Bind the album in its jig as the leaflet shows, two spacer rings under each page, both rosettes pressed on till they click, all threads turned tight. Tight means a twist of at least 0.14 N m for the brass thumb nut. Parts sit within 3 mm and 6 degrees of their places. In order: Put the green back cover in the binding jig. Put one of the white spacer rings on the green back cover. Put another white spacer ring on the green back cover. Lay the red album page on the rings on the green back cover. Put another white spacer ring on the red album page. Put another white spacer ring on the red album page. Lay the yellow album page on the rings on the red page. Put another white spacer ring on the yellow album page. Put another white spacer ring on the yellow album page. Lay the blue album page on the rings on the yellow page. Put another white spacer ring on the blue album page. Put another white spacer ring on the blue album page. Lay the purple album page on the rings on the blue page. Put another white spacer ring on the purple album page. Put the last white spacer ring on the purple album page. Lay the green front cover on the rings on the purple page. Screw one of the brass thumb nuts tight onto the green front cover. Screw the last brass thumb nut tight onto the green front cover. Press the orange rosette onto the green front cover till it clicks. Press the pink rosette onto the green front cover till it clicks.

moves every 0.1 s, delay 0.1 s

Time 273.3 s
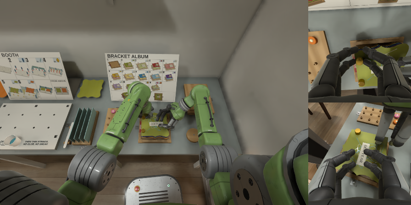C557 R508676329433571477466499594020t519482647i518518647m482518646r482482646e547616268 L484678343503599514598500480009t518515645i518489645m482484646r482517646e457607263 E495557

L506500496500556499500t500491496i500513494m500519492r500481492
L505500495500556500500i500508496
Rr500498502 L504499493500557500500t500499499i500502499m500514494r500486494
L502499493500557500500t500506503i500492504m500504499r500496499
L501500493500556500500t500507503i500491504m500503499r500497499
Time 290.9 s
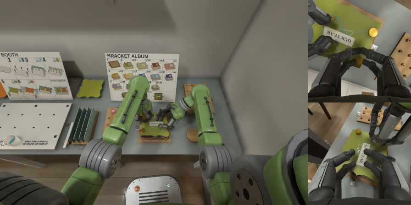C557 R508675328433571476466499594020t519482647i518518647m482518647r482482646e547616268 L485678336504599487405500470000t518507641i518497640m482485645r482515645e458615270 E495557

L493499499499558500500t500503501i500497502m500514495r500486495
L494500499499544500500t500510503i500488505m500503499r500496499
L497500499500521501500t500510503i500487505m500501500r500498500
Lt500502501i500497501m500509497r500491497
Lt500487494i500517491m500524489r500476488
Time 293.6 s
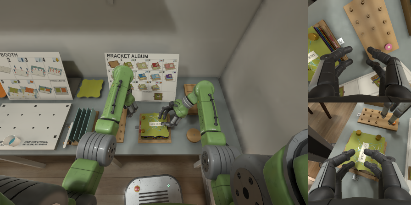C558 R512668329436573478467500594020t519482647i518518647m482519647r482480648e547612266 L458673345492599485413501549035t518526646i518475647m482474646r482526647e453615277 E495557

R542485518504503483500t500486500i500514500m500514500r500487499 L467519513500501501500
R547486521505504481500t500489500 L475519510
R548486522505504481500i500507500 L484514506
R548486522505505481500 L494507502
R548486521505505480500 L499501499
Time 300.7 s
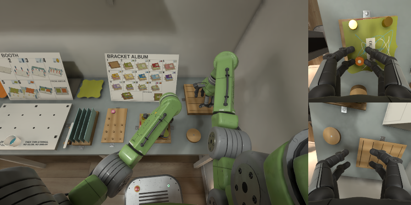C557 R561656351491600498482500598050t519467647i518533647m482533647r482467647e552606277 L502678321482598502509500600027t518522647i518479647m482481646r482519646e465625260 E495557

Lm500498500r500502500
Lm500497501r500502501
Lm500496502r500504502
Lm500496502r500504502
L499497498
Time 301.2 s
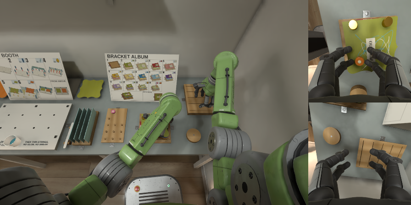C557 R561656351491600498482500598050t519467647i518533647m482533647r482467647e552606277 L502678321482598502509500600035t518525647i518474647m482477645r482522645e465625260 E495557

L499491497r500502501
L499489493m500499500
L498493487r500501500
L497498484
L498502488
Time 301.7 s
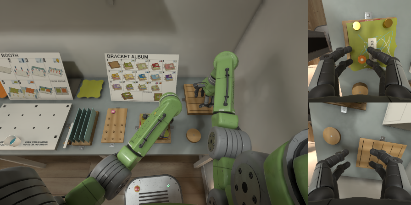C558 R561656351491600498482500598050t519467647i518533647m482533647r482467647e552606277 L502675318482598502509499600036t518526647i518474647m482475646r482526647e464624257 E495557

L499504493
L499507497
L499510499
L499513498
L498513497
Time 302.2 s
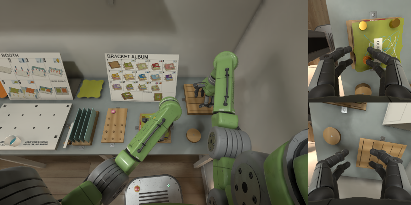C557 R561656352491600498482500598050t519467647i518533647m482533647r482467647e552606278 L502676316483598503509498600036t518526647i518474647m482474646r482524645e463626255 E495557

L498512496r500502503
L499512496r500503504
hold
Lr500504505
L498508496r500505506
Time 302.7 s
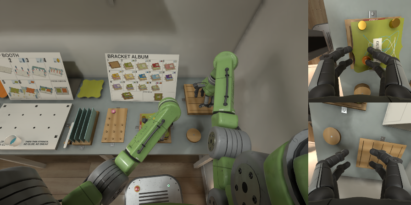C557 R561656352491600498482500598050t519467647i518533647m482533647r482467647e552606278 L502677316484599505508497600036t518526647i518474647m482474646r482523643e463626256 E495557

L498501496r500506506
L499496499
L500495507r500506504
L500497514r500506502
L500501513r500501499
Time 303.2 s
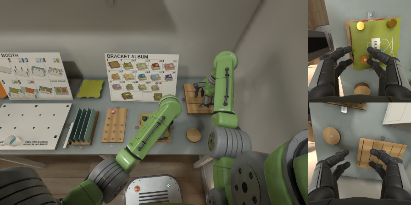C557 R561655352491600498482500598050t519467647i518533647m482533647r482467647e552606278 L502675318483598502509499600036t518526647i518474647m482474646r482529650e463624257 E495557

L500504509t500496500i500504500m500504500r500489497
L500507503t500495500i500505500
L499507500t500495500i500505500m500504500r500491498
L499505498t500496500i500505500m500504500
Lt500499500i500501500m500501500r500497499
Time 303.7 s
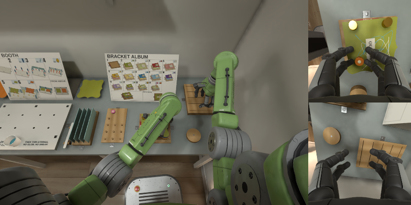C557 R561655351491600498482500598050t519467647i518533647m482533647r482467647e552606277 L502678321482598502509500600025t518520647i518479647m482478646r482520647e465625260 E495557

L499500499t500497498i500505498m500505498r500492497
Lt500496499i500507498m500507498r500490497
Lt500495499i500507498m500507498r500490497
L499499498m500507498
L499497498
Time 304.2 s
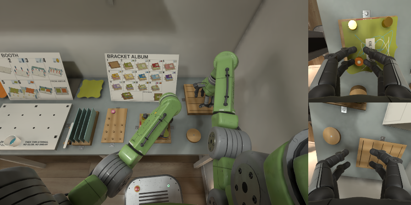C558 R561656351491600498482500598050t519467647i518533647m482533647r482467647e552606277 L502678321482598502509500600012t518515645i518486645m482480646r482518646e465625260 E495557

L499496498t500504501i500495502m500502501r500500501
L499495498
L499495498m500502501r500499500
Lt500501501r500498499
hold
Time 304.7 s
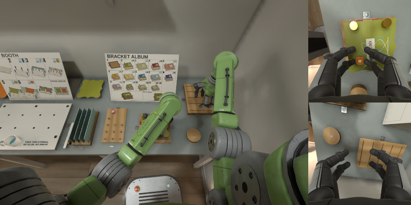C557 R561655351491600498482500598050t519467647i518533647m482533647r482467647e552606277 L502676321482598502509500600019t518518646i518482646m482482647r482519647e465624259 E495557

Lm500500499
hold
Lm500499500
L498497500500499500500t500504500i500496500m500495500r500504500
L492491501500497500500t500508500i500492500m500491500r500508500
L482488505500491501500
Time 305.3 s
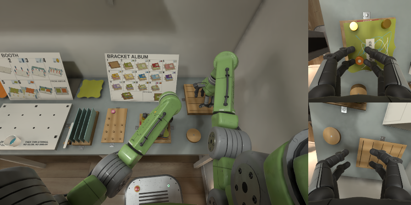C557 R561656351491600498482500598050t519467647i518533647m482533647r482467647e552606277 L501675321482598502508500600024t518520647i518480646m482480646r482520647e465624260 E495557

L469492512499482502500
L457497517498474502500
L452499520498470503500
L451499521499470503500
L451499521499470504500
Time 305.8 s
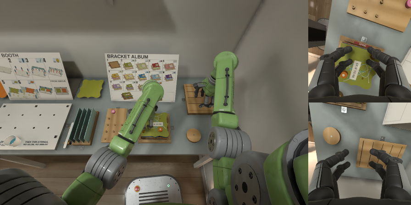C557 R561656351491600498482500598050t519467647i518533647m482533647r482467647e552606278 L481673329480598491467502594035t518526647i518474646m482474646r482526647e461620264 E495557

L451499520499470504500
L450498520499469504500
L450500520499470503500
L452503521499473503500
L453509521499477503500
